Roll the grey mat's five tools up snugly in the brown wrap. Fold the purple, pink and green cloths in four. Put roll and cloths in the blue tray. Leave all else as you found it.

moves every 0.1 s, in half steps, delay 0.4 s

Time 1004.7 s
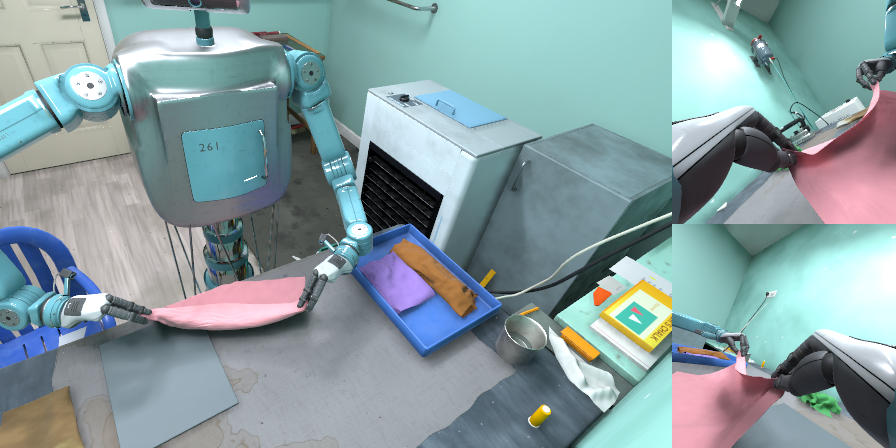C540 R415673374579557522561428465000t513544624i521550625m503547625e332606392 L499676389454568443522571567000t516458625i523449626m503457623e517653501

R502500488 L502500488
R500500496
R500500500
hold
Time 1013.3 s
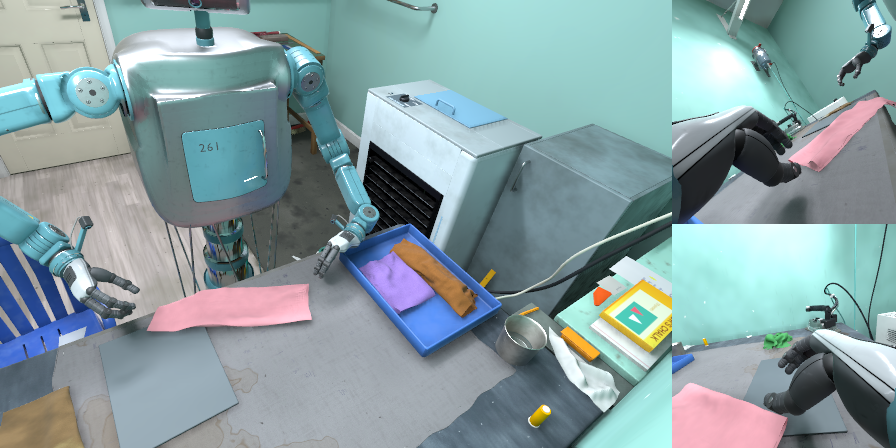C540 R404673384583555509521484404043t515518624i521576626m504576625e321593401 L507691430454568443522571567024t515473624i521434625m504434625e512651533

R507488472526526490500
R505488471526526490500
R502490471526526490500
R500492472526528490500
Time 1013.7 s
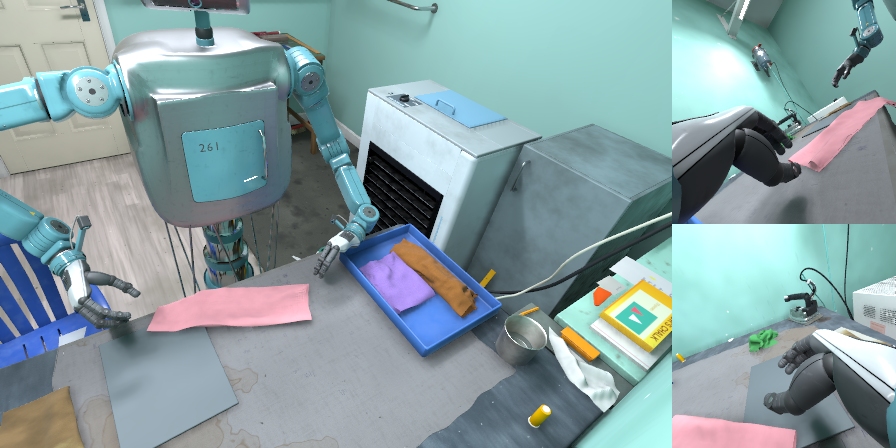C540 R407669377587549504503504400043t515518624i521576626m504576625e321591401 L507691430454568443522571567024t515473624i521434625m504434625e512651533

R501494470524528490500
R500496472524528490500
R499496474525528489500
R498498476525528489500
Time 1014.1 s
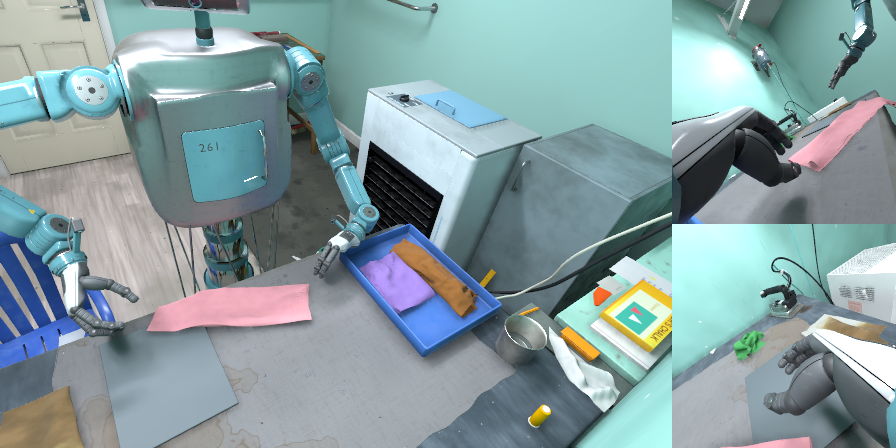C540 R408667371590543496485524404043t515518624i521576626m504576625e321590401 L507691430454568443522571567024t515473624i521434625m504434625e512651533

R497498480525526489500
R498500483525526489500
R499502486525526489500
R500502488525526489500
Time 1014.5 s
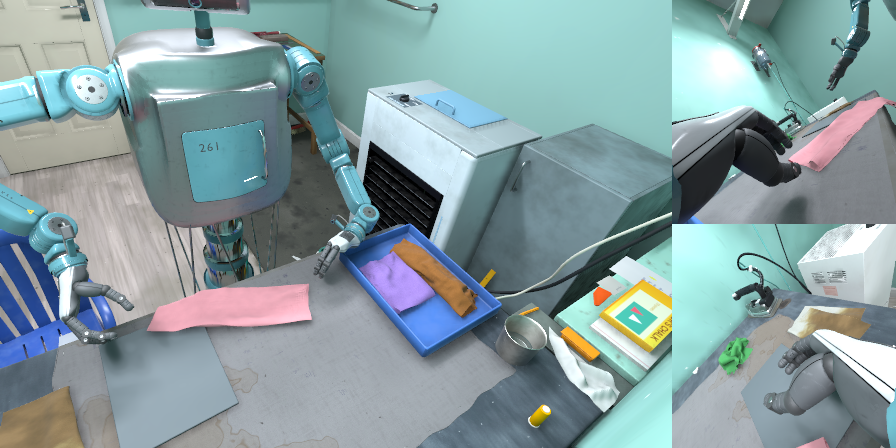C540 R408665364592537485469543415043t515518624i521576626m504576625e321590400 L507691430454568443522571567024t515473624i521434625m504434625e512651533

R500502491527526488500
R501504494527526488500
R500506496527524488500
R501506498527524488500
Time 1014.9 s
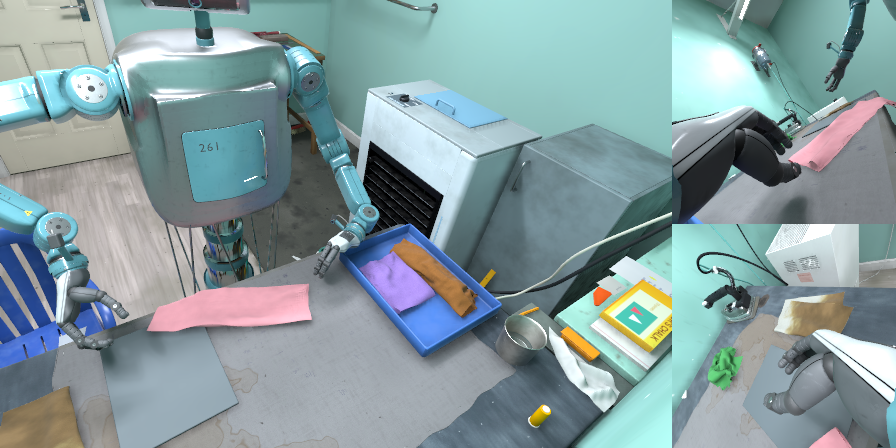C540 R407665361591533475459558429043t515518624i521576626m504576625e322590399 L507691430454568443522571567024t515473624i521434625m504434625e512651533

R502506501527524488500
R504506505527524488500
R503506506527524488500
R502508508529522489500
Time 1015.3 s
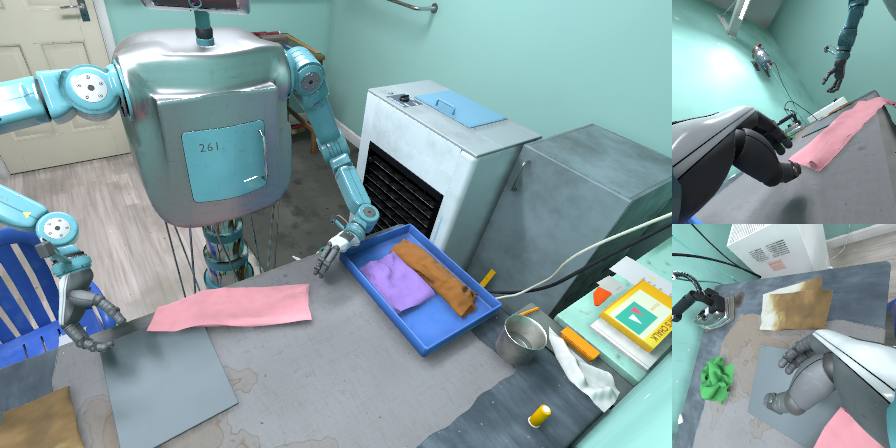C540 R407666358588531463454575454043t515518624i521576626m504576625e322590399 L507691430454568443522571567024t515473624i521434625m504434625e512651533

R504508509529522489500
R506506510529522489500
R505506512528522491500
R502504508517514494500
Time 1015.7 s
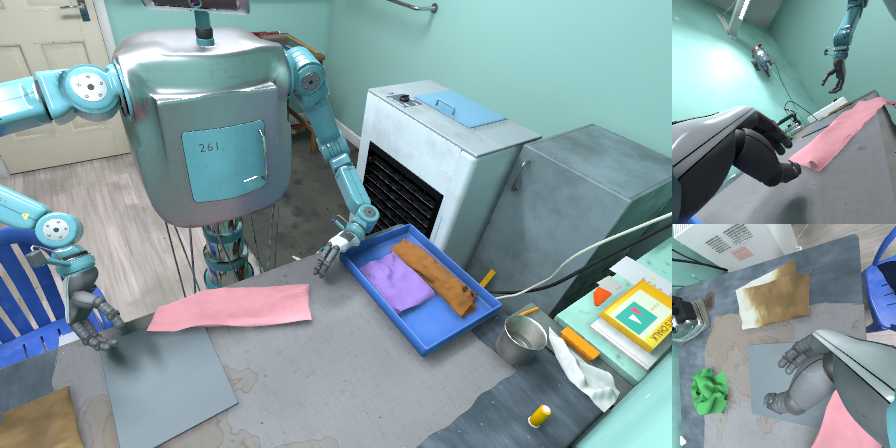C540 R408667359583532454455587479043t515518624i521576626m504576625e323591398 L507691430454568443522571567024t515473624i521434625m504434625e512651533

hold
hold
R500500500
R499500502502500501500
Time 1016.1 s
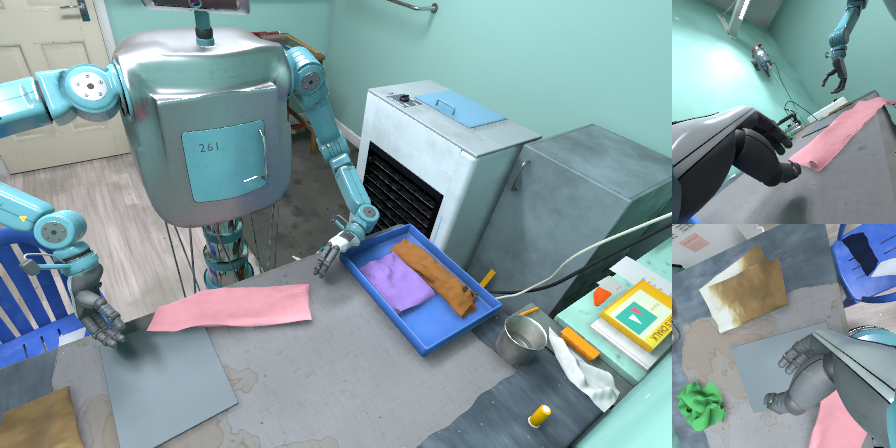C540 R408669361578536448461592505043t515518624i521576626m504576625e324592397 L507691430454568443522571567024t515473624i521434625m504434625e512651533

R501502507514508496500
R502504513523518492500
R503508515528522491500
R500508516530524492500
R495510513531524494500
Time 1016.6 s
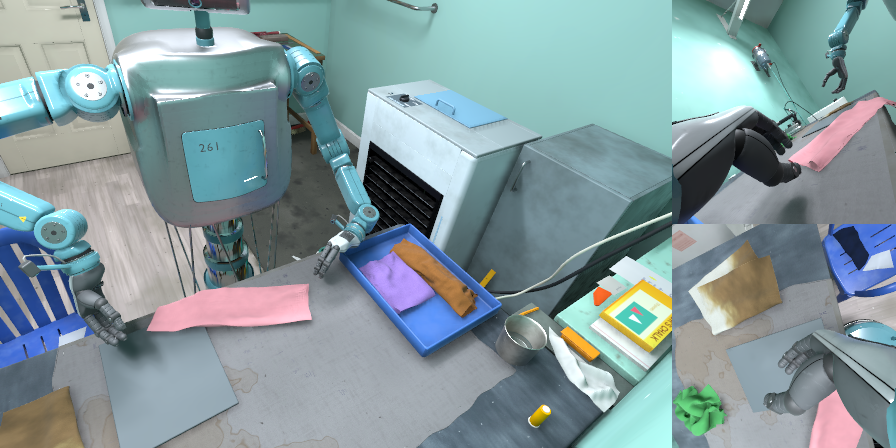C540 R408669361577537448462592508043t515518624i521576626m504576625e324592397 L507691430454568443522571567024t515473624i521434625m504434625e512651533

R493510512530524496500
R492510514529524498500
R490512513529524498500
R488512514531524499500
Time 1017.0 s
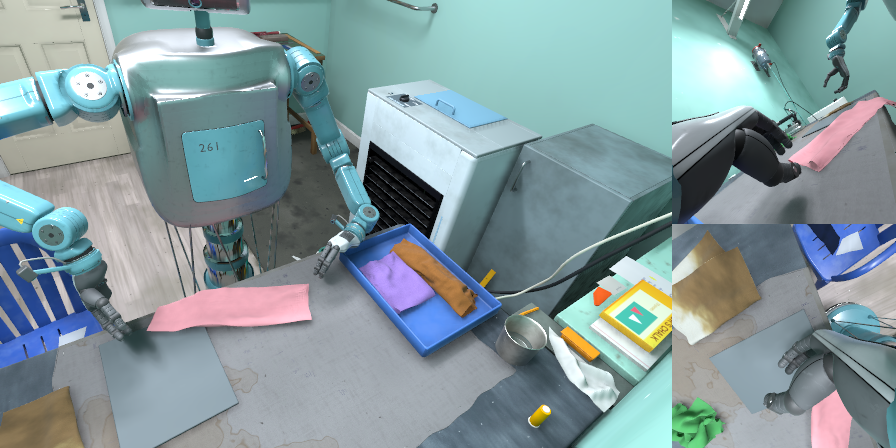C540 R408671364571542444471590531043t515518624i521576626m504576625e324592397 L507691430454568443522571567024t515473624i521434625m504434625e512651533

R488512514531524499500
R487510515530524501500
R487510518531524502500
R489510519531524502500
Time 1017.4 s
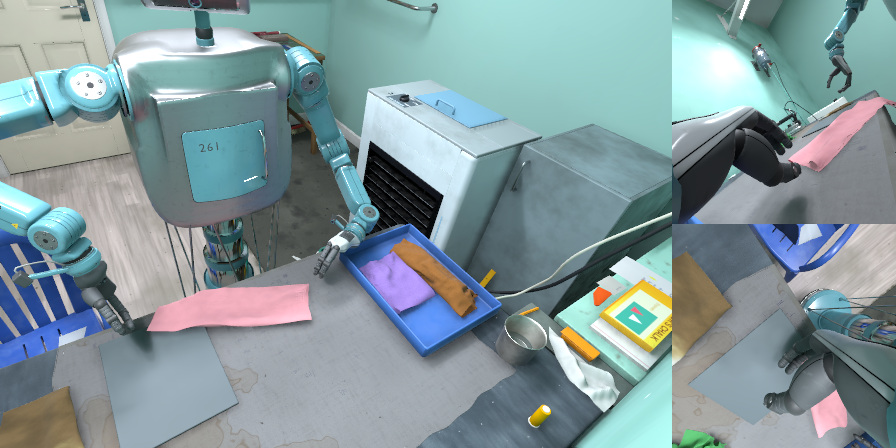C540 R406673367562553442480582554043t515518624i521576626m504576625e324592396 L507691430454568443522571567024t515473624i521434625m504434625e512651533

R489510519532522500500
R488508521532522500500
R490506522532522500500
R491506525532520500500
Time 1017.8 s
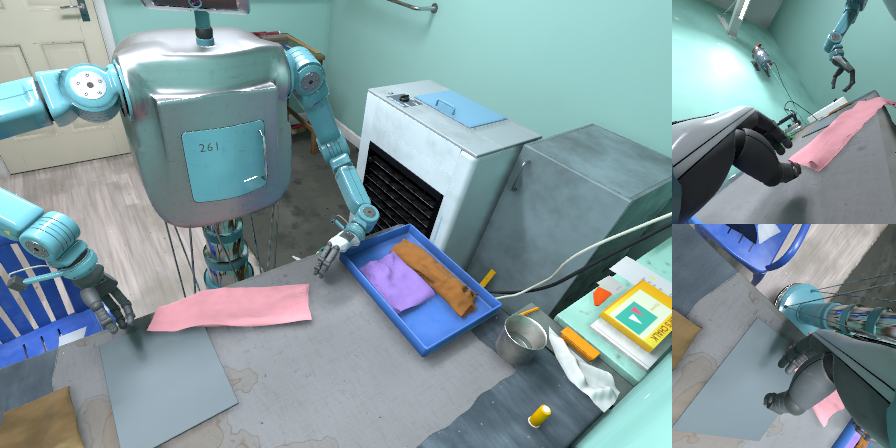C540 R403676370552566446492567574043t515518624i521576626m504576625e324592396 L507691430454568443522571567024t515473624i521434625m504434625e512651533

R492504526533518498500
R495502525532518495500
R495500525532520495500
R495502525533518494500
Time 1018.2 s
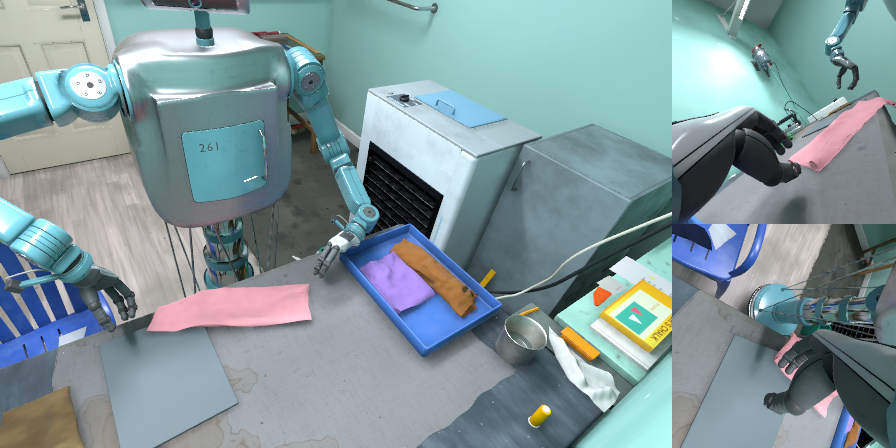C540 R401678375544578455506548588043t515518624i521576626m504576625e324592396 L507691430454568443522571567024t515473624i521434625m504434625e512651533

R495504525533518494500
R493508524533520494500
R492510523532520493500
R490512522533520491500
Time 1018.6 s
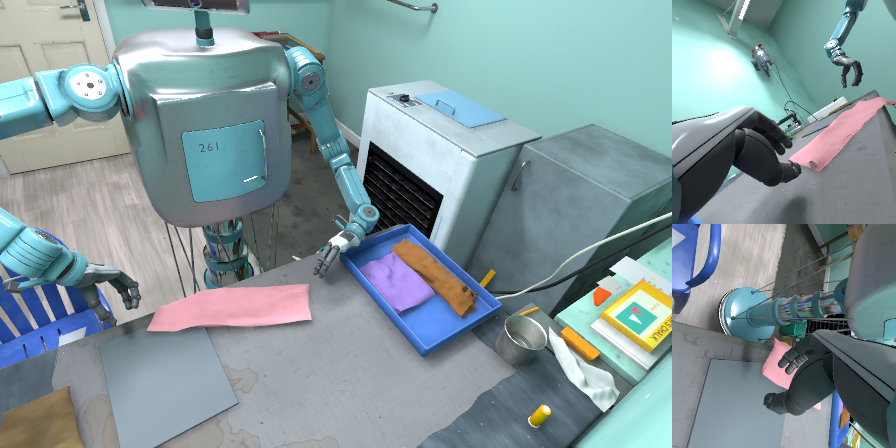C540 R399679381540586468519526595043t515518624i521576626m504576625e324592396 L507691430454568443522571567024t515473624i521434625m504434625e512651533

R491514520531520490500
R488516521531520490500
R488516521531522490500
R486516520529522489500
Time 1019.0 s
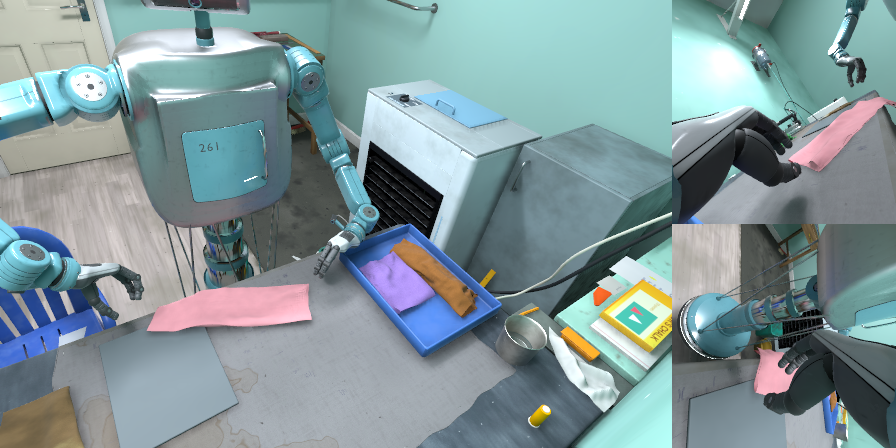C540 R398680386541589482532504595043t515518624i521576626m504576625e324592396 L507691430454568443522571567024t515473624i521434625m504434625e512651533

R486516517527522488500
R489512512521518491500
R492508509515512494500
R495506509509508496500
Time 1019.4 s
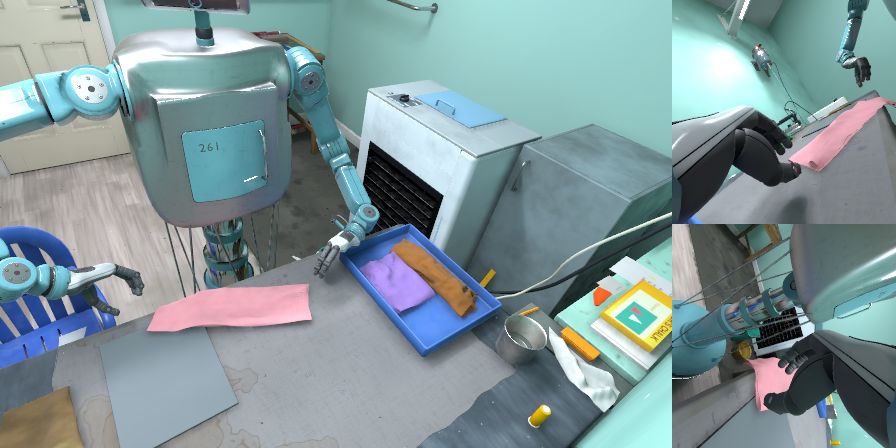C540 R396684392547588498547477585043t515518624i521576626m504576625e324595397 L507691430454568443522571567024t515473624i521434625m504434625e512651533

R496506507509506496500
R494506506509506496500
R494506506509508496500e495520513
R493506508512510495500e487526527
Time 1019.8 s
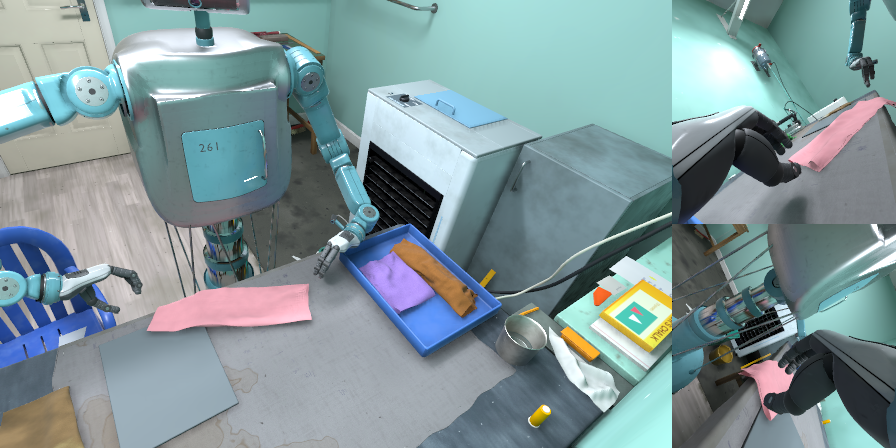C540 R394686395553585505555461574043t515517624i521576626m504576625e325597397 L507691430454568443522571567024t515473624i521434625m504434625e512651533

R490510510515512494500e487534532
R487512511516514493500e486530533
R488512509514516492500e487532536
R485514510518520489500e488544546
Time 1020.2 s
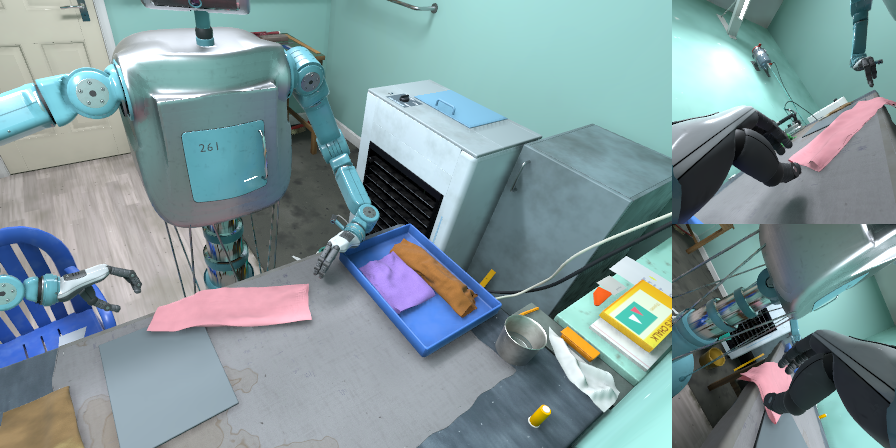C540 R393687396556583508557455568043t515517624i521576626m504576625e324599398 L507691430454568443522571567024t515473624i521434625m504434625e512651533

R481520513524524486500e491556557
R480522514525526484500e496560564
R481522513523528483500e500560564
R484524512520528484500e507558561
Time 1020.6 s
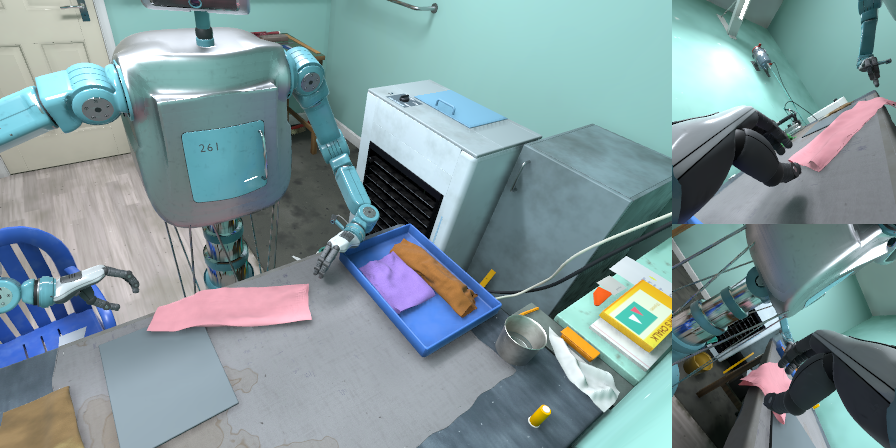C540 R391689398561579511561445557043t515517624i521576626m504576625e322606405 L507691430454568443522571567024t515473624i521434625m504434625e512651533

R487526511519528483500e514560561
R490526510520528481500e522560558
R494528510518528480500e531564554
R504532509518526480500e544568552
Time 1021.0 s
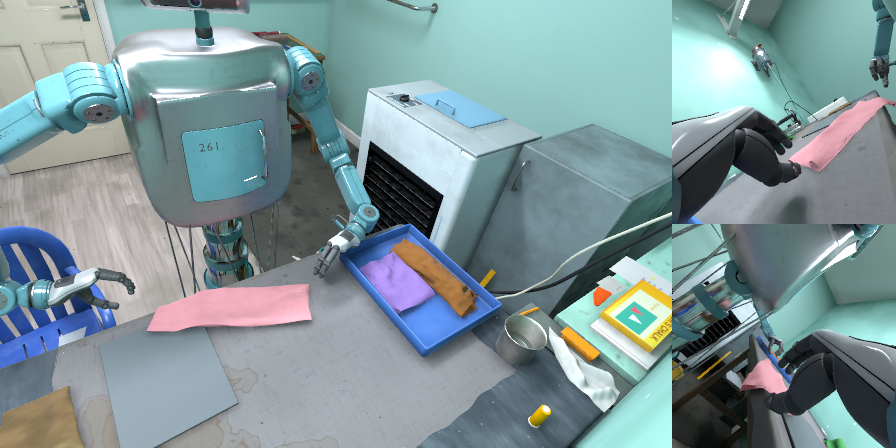C540 R387693401571569512562430535044t515517624i521576626m504576625e321618417 L507691430454568443522571567024t515473624i521434625m504434625e511651533

R508532509515522481500e549562544
R508520507509514489500e532536525
Re511510509
hold
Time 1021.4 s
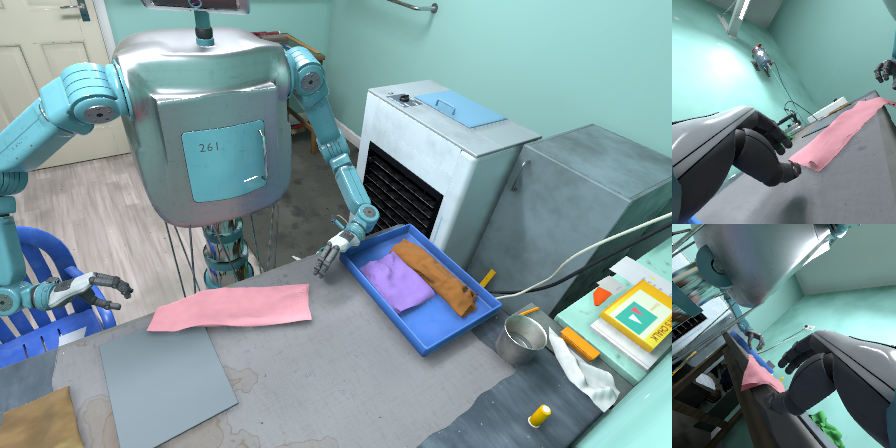C540 R385698403582557505557418512044t515517624i521576626m504576625e325631430 L507691430454568443522571567024t515473624i521434625m504434625e512651533

hold
R511502497501496503500t500496500i500503500m500504500
R522504494501490503500t500491500i500509500m500509500
R527506492501490503500t500487500i500513500m500513500e514512492
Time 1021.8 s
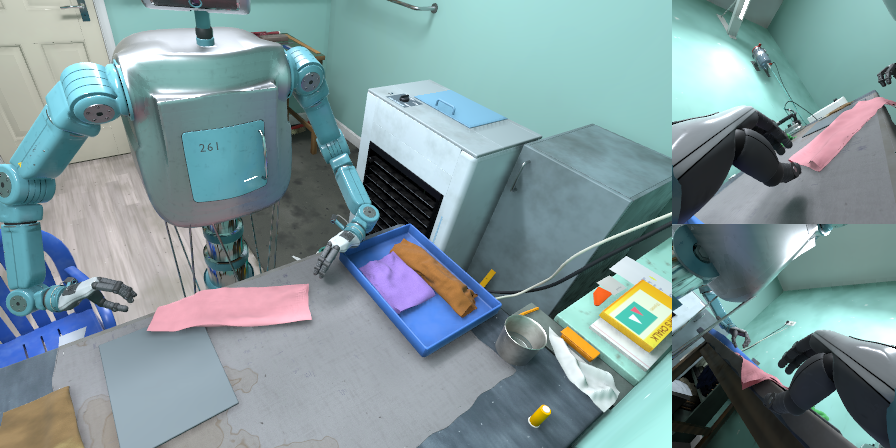C540 R387702404587550499550413500043t515517624i521576626m504576625e332640436 L507691430454568443522571567024t515473624i521434625m504434625e512651533

R527506492498490503500e515514497
R528506495498492503500e515514497
R527506497501492503500i500502500e515512494
R527506497502494501500e515512497
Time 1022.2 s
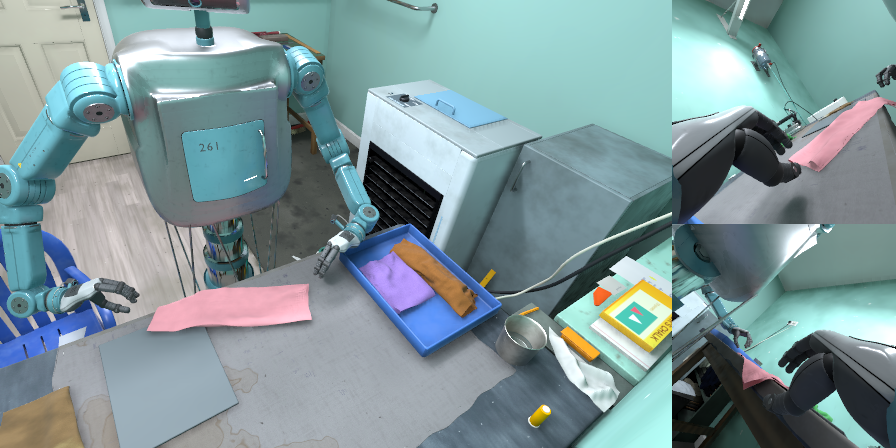C540 R389702404586551502551414501051t515514624i521580626m504580625e333640434 L507691430454568443522571567024t515473624i521434625m504434625e511651532

R527506497500496500500e516512500
R527506497499496502500e515512502
R526506499e514512503
R525506500e515512506
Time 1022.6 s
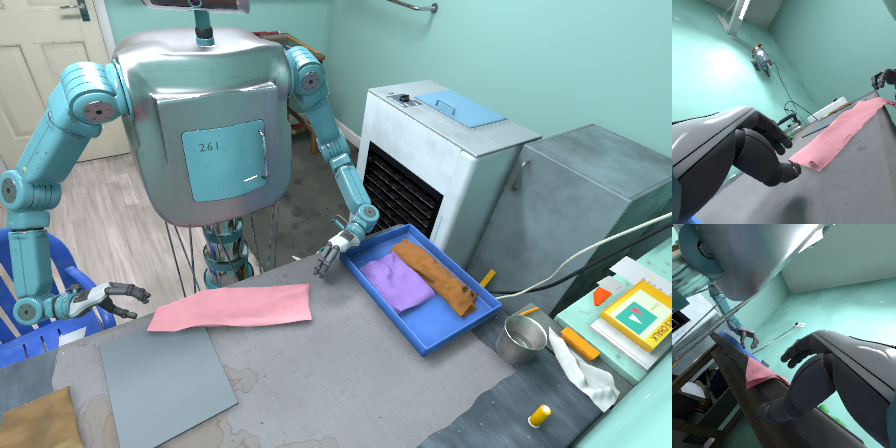C540 R395704403585553508552415505070t515504624i521590626m504590625e336643433 L507691430454568443522571567024t515473624i521434625m504434625e511651533

R521504500e515512506
R521504500e515512506
R521506500e515512506
R521504500e514512508
